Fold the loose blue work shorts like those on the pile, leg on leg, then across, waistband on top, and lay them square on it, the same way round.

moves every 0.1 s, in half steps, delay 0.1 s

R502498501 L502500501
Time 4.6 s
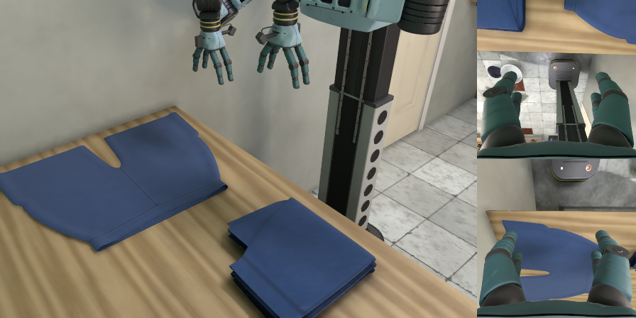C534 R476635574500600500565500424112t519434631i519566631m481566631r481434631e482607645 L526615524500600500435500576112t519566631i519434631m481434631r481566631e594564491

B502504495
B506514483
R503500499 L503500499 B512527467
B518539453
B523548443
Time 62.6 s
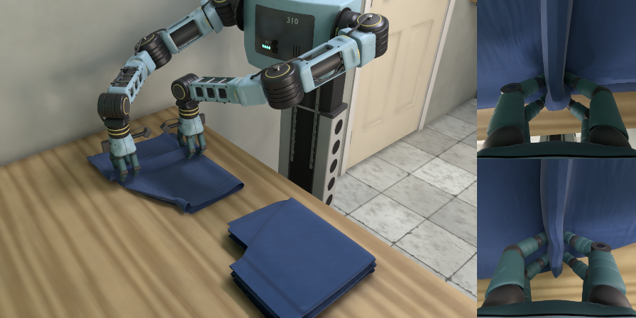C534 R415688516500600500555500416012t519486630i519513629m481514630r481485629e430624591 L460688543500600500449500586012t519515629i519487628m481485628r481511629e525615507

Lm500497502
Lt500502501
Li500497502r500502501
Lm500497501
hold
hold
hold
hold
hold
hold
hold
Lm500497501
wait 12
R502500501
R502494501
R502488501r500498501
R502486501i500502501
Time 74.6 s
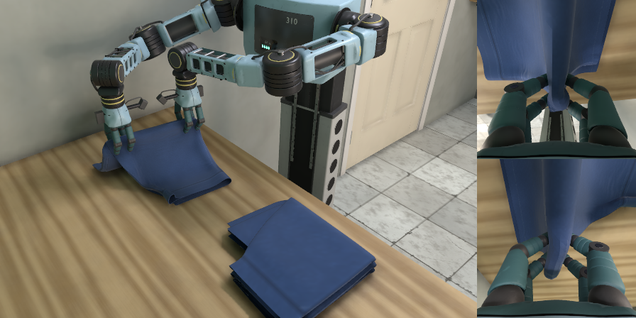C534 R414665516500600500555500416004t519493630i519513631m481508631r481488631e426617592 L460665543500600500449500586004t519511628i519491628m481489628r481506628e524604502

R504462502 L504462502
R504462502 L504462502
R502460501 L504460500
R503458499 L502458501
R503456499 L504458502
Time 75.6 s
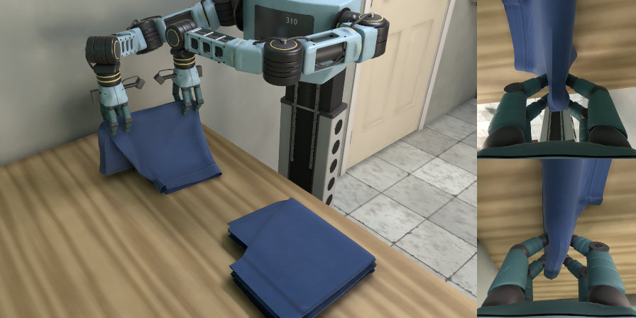C534 R415649516500600499555499416004t519493630i519513631m481508631r481488631e425611590 L460649543500600500449500586004t519511628i519491628m481489628r481506628e524597502

R503448499500504500500 L505450494500504500500
R503448499500506500500e496464489 L508448488500506500500
R503446499500508500500e495456491 L511446486500508500500
R503446499500510500500e495450491 L513446482500510500500
R504446497500512500500e497450492 L513448478500512500500e511468487
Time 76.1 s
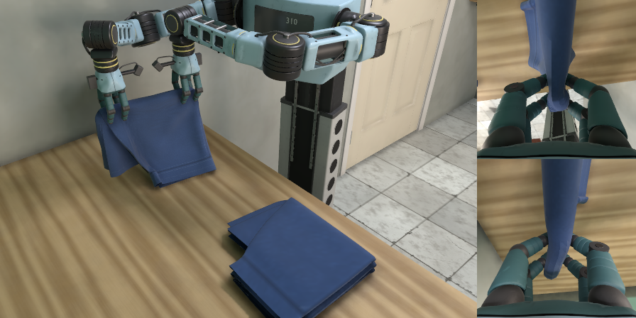C534 R414639516500600500552500415004t519493630i519513631m481508631r481488631e424605589 L460639542500600500451500587004t519511628i519491628m481489628r481506628e525593501

R504448497500514500500e500452491 L514450476500514500500e513462486
R503450495500516500500e502460487 L515452474500514500500e517464484
R503454495500516500500e504468487 L515454469500514500500e517470484
R503458495500518500500e505470489 L515458465500516500500
R503460495498520499500e504472491 L516462459498520499500
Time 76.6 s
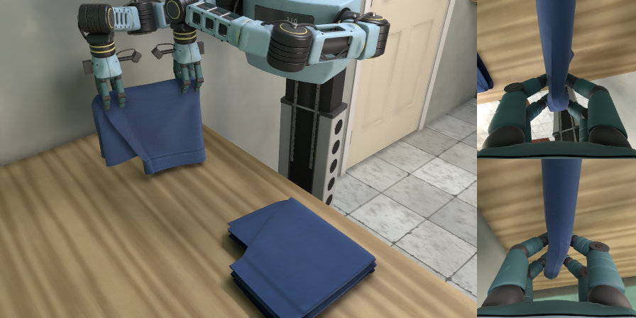C534 R414630515500600500544500410004t519493630i519513631m481508631r481488631e424596588 L462629537500600500459500591004t519511628i519491628m481489628r481506628e528587498

R503462495498524499500e504472491 L517464451498526499500
R504464493496530498500 L520466441496530498500e527470477
R504466491495534497500 L520466432494534499500e529464476
R505468489492538498500 L520468423492536498500
R506470487489538499500 L520470418490538497500
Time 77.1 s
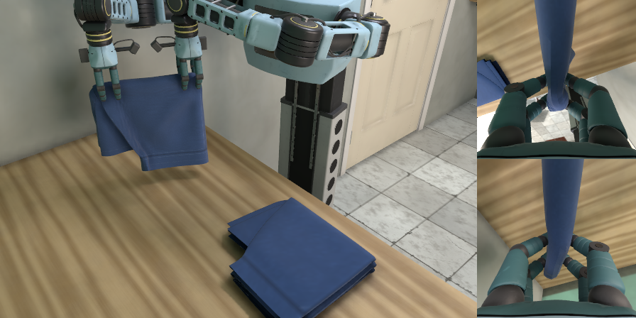C534 R414623513501600498528498404004t518493630i519513631m481507631r481488631e425591587 L465623526501600498476502597004t519511628i519491628m481489628r481506628e532582493

R509474487489540499500 L517474415489540499500
R509478487489540499500 L515478414489540499500e532470480
R511482486489540499500 L513484415489540499500
R513486486488538501500 L510486416488538501500
R514490485488538501500 L508490415488538501500
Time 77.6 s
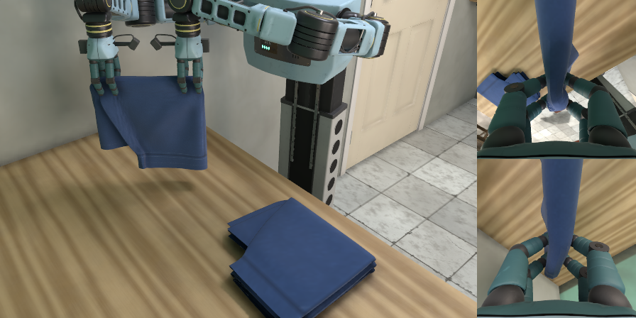C534 R415618510500600491501491400004t518493630i519513631m481507631r481488631e425590586 L468618509500600491502509600004t520511628i519491628m481489628r481506628e539577488

R515492483488538501500 L506492414488538503500
R517494479488538503500 L503494412488538503500
R519494478488538503500 L503494412487538505500
R520494477487536505500 L500496413487536505500
R521494479487536505500 L499496415487534505500
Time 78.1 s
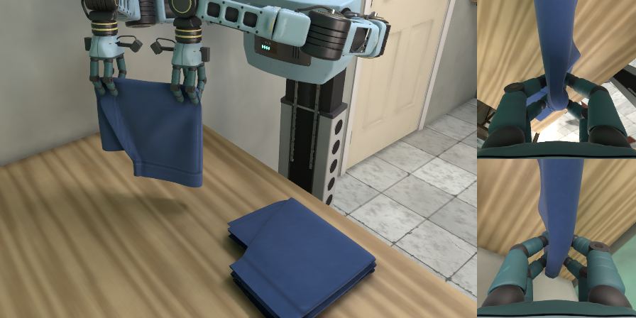C534 R417617506495599484476483404004t518493630i519512631m481507631r481489631e425591586 L468617491495599484528516595003t520511628i519491628m481489628r481506628e545576484

R521494479487534505500 L498496421487534505500r500466472
R519496478489532504500 L498496428487532505500
R519496480489528504500e504492491 L496496436488528505500
R520498481491526505500e505494489 L495498442490526506500
R519498485491524505500 L495498446491524505500
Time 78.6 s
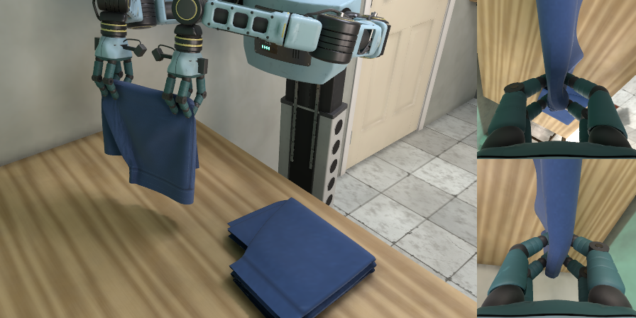C534 R421616501487597478456475414004t518493630i519512631m481507631r481489631e425591585 L466616475488597478548525584003t520511628i519491628m481489628r481506628e549577481

R519498485491522505500 L497498452493522505500
R516498486493520505500 L495498455493520505500
R516498486494520504500 L496498458493520505500
R515498487494518504500 L496498462494518504500
R515498487494518504500 L497498465496516505500
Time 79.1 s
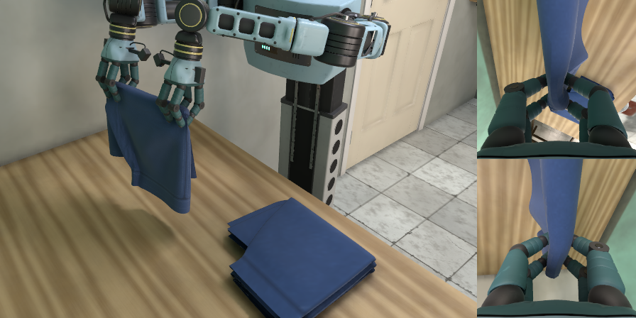C534 R423616498481595475444469423004t518493630i519513631m481507631r481489631e426591583 L465616465481595476559531575003t520511628i519491628m481489628r481506628e551578480

R514498489496516505500 L497498470496514505500
R513498491496514503500 L496498471496514505500
R512496493496512503500 L497498474496514505500
R511496492496512503500 L498498477496512505500
R509498491496510503500 L497498479496510503500
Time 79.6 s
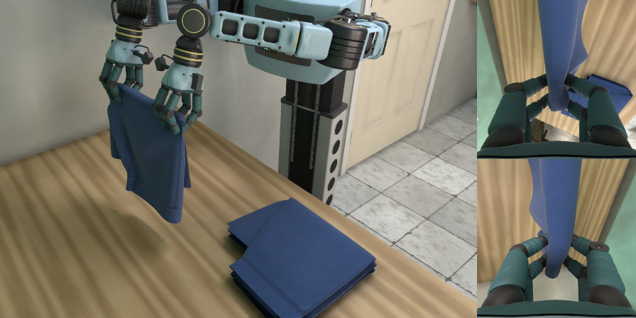C534 R426616496476594475437465430004t518493630i519513631m481507631r481489631e427590580 L463616459476594475566534567003t520510628i519491628m481489628r481506628e552579479

R510498494496510503500 L498498481496510503500
R509498495496508503500 L498498486496508503500
R508496497496508503500 L499498488496508503500
hold
R504498500
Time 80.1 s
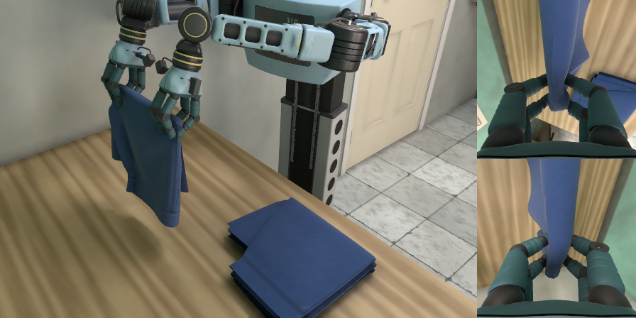C534 R427616494473593475434463435004t518493630i519513631m481507631r481489631e428590579 L462616455473593475569537562003t520510628i519491628m481489628r481506628e552580479

hold
hold
L504498502
hold
hold
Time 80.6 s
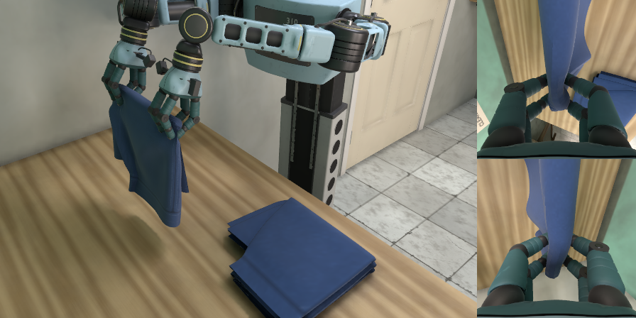C534 R427616493472593475433462436004t518493630i519512631m481507631r481489631e428590578 L462616454472593475570538561003t520510628i519491628m481489628r481506628e552580478

hold
hold
hold
hold
hold
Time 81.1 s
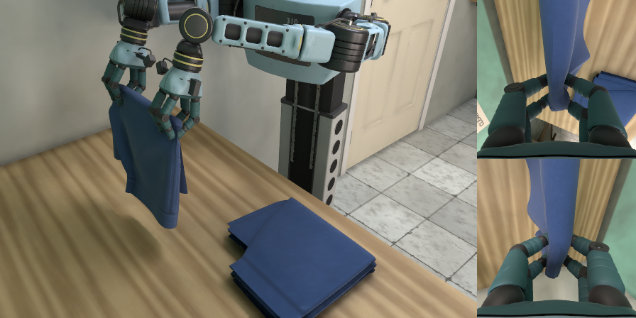C534 R427616493472593475433462436004t518493630i519512631m481507631r481489631e428590578 L462616454472593475570538561003t520510628i519491628m481489628r481506628e552580478

hold
hold
hold
hold
hold
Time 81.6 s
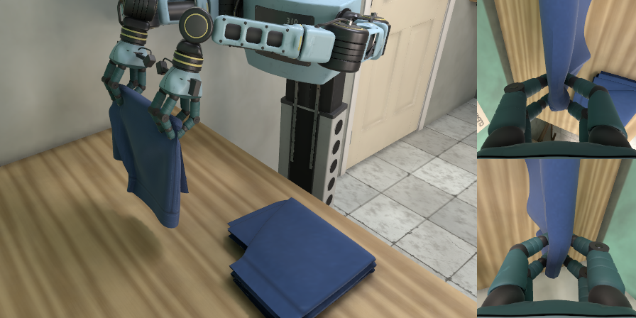C534 R427616493472593475433462436004t518493630i519512631m481507631r481489631e428590578 L462616454472593475570538561003t520510628i519491628m481489628r481506628e552580478

hold
hold
hold
hold
hold
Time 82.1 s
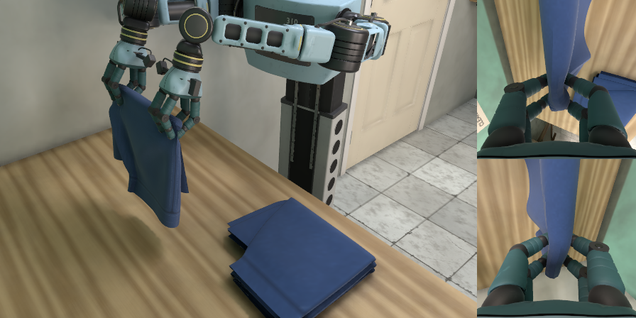C534 R427616493472593475433462436004t518493630i519512631m481507631r481489631e428590578 L462616454472593475570538561003t520510628i519491628m481489628r481506628e552580478

hold
hold
hold
hold
hold
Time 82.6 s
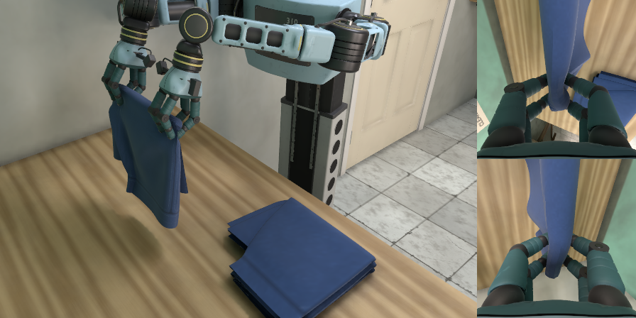C534 R427616493472593475433462436004t518493630i519512631m481507631r481489631e428590578 L462616454472593475570538561003t520510628i519491628m481489628r481506628e552580478

hold
hold
hold
B500503500
B499511499
B498521498
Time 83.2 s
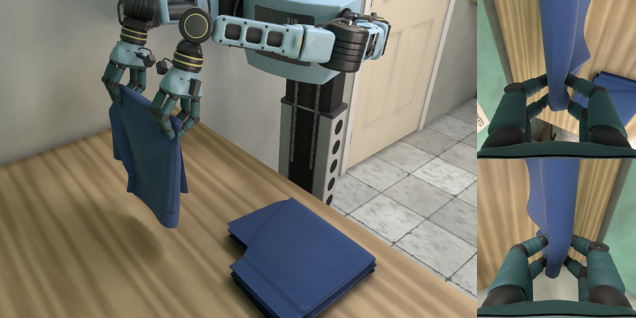C534 R427616493472593475433462436004t518493630i519512631m481507631r481489631e429590578 L462616454472593475570538561003t520510628i519491628m481489628r481506628e553580478

R510496498 B498531497
B497539496
B497547496
B496554495
B496559494
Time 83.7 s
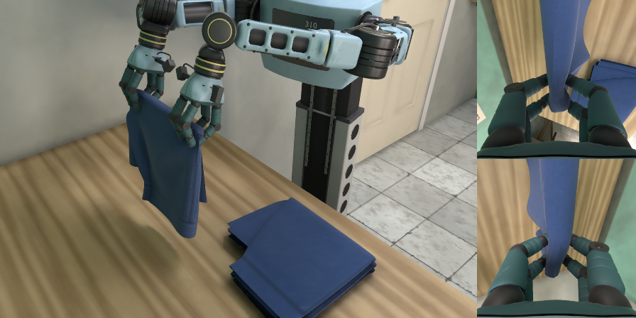C534 R441616485472593475432462437004t518493630i519512631m481507631r481489631e443590570 L476616445472593475570538560003t520510628i519491628m481489628r481506628e567580468

B495562494
B495565494
B495566494
B496565494
B496562494
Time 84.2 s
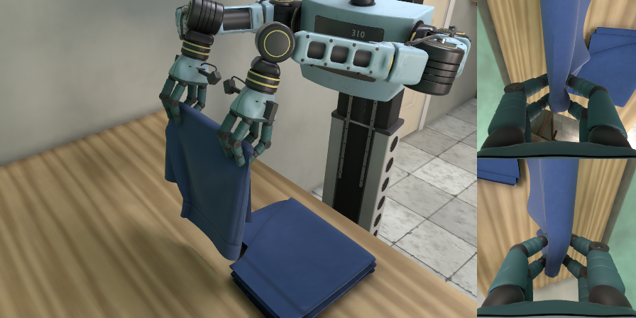C534 R467616469471593476431462438004t518493630i519512631m481507631r481489631e471590553 L501616428471593476572538559003t520510628i519491628m481489628r481506628e592580449

B496558495
B496553495
B496547496
B497539496
B498530497
